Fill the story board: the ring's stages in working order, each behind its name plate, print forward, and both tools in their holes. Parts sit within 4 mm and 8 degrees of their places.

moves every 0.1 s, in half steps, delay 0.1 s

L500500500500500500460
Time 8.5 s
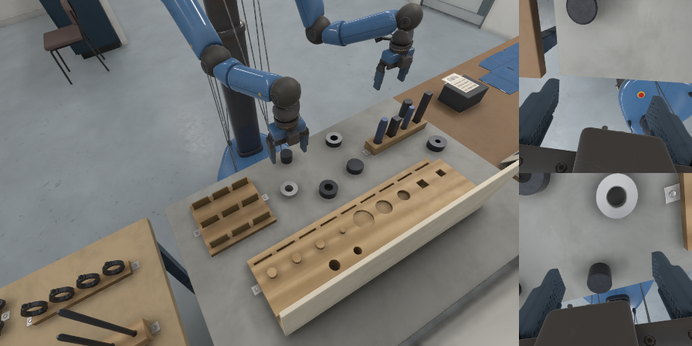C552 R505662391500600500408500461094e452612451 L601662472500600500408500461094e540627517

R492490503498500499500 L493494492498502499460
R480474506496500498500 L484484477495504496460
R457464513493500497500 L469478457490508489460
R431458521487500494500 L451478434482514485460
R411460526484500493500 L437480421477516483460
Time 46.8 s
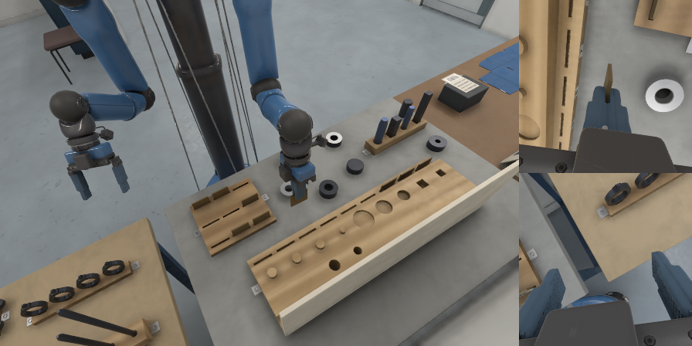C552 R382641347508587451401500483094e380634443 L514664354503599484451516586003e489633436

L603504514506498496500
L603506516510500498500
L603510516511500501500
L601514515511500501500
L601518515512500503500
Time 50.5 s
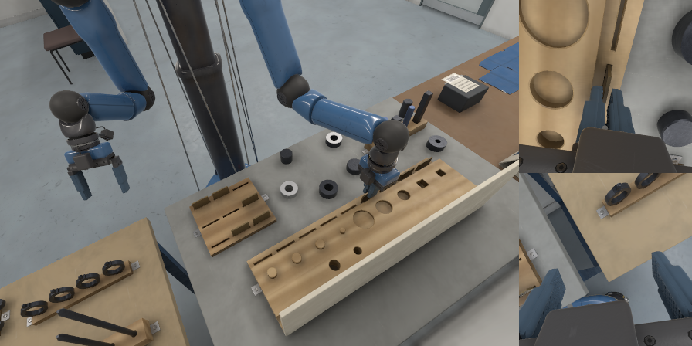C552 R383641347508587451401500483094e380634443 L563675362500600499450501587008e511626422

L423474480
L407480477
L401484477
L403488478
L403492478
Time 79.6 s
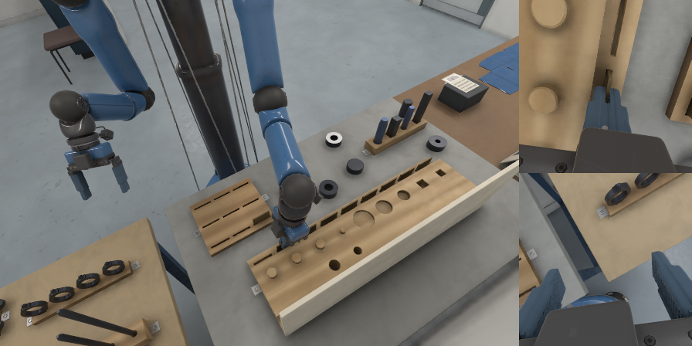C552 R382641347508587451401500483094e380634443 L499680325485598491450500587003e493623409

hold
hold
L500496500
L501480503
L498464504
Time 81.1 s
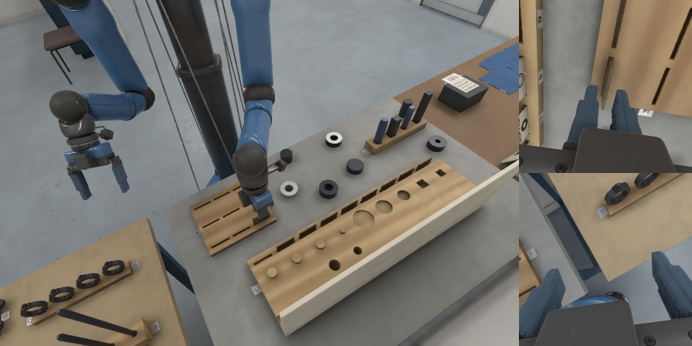C552 R382641347508587451401500483094e380634443 L483674347500600500450500587018e485630426

hold
hold
L500510500501502498500
L500522500501502498491
L500526500
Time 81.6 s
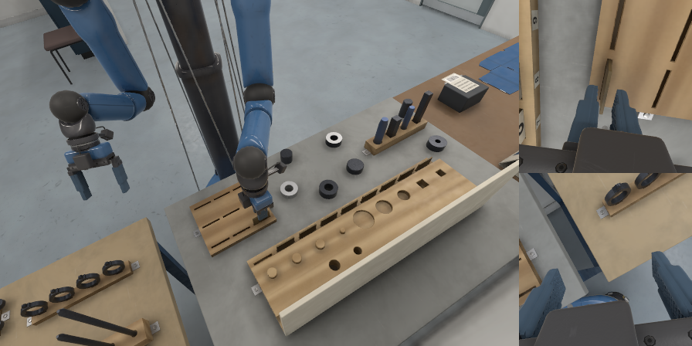C552 R382641347508587451401500483094e380634443 L482676347500600500451500587018e485630426

L500522500
L500512500
hold
hold
L499500502500500500492
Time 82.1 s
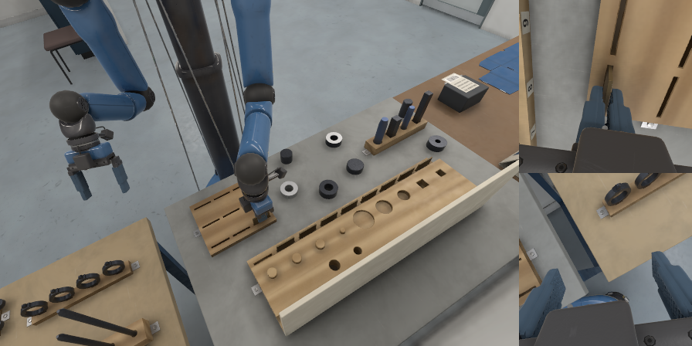C552 R382641347508587451401500483094e380634443 L482680347500600500451500587008e485631426

hold
L500496500
L500482500
L500464496
L501456474
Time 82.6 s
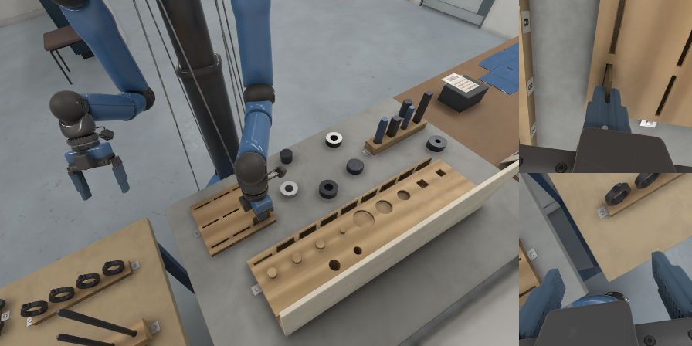C552 R383641347508587451401500483094e380634443 L482679347500600500451500587003e485631426

L501460450
L504474425
L506488406
L505502403
L503514411
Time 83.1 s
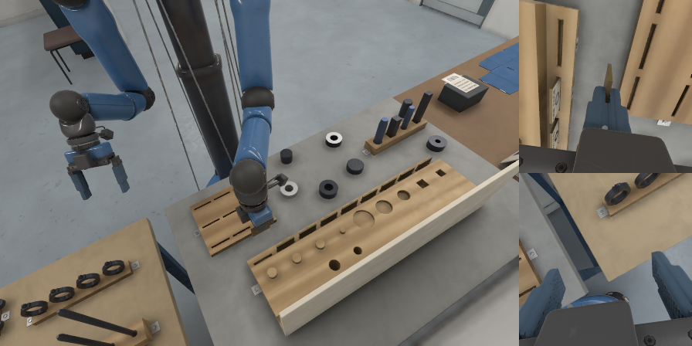C552 R382641347508587451401500483094e380634443 L483670331500600501451499587003e485624410

L502520437
L501520465
L500512487
hold
hold
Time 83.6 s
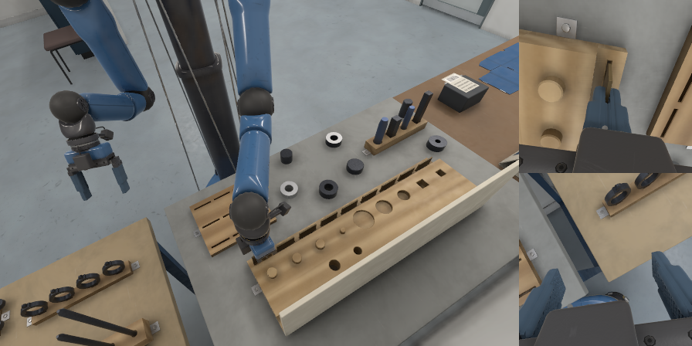C552 R382641347508587451401500483094e380634443 L484675316500600501451499587003e485616396

hold
L500506500500498500500
L500510500
L501510503
L501510503
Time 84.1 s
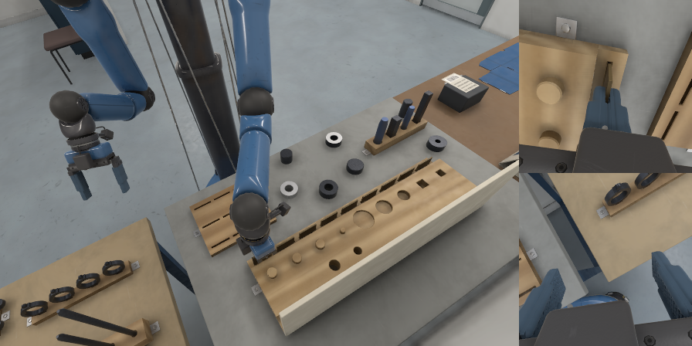C552 R382641347508587451401500483094e380634443 L484676317500600500450500587003e485616396

L500514500
L500516500
L500512500
L500508500
L500504500
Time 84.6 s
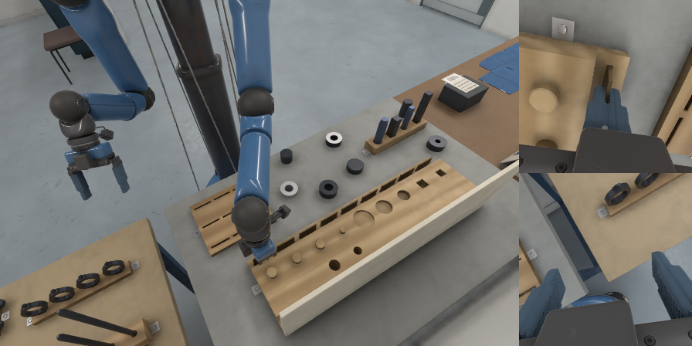C552 R382641347508587451401500483094e380634443 L484680317500600500450500587003e485616396

hold
hold
hold
L499502502500500500510
L499502502500500500506
hold
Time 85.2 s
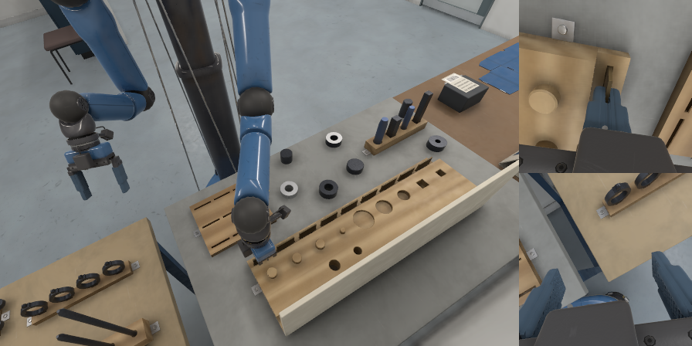C552 R382641347508587451401500483094e380634443 L484680317500600500450500587012e485616396

hold
L500490500
L502470501
L515452511496496500500
L535442529490488502500
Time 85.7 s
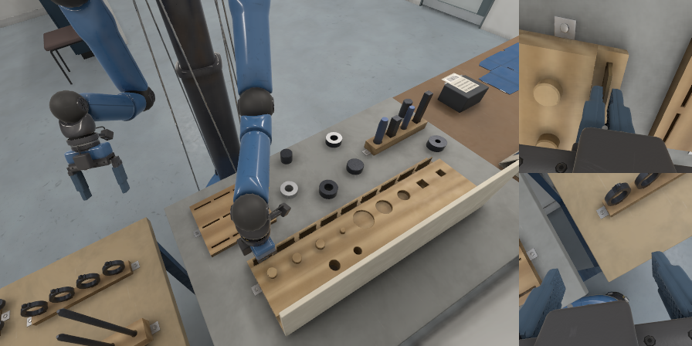C552 R382641347508587451401500483094e380634443 L484675317500600499450500587008e485616397

L554442546486482502525
L569448556482478501500
L576458561480476500500
L577464563480476500500
L578468564482476501500
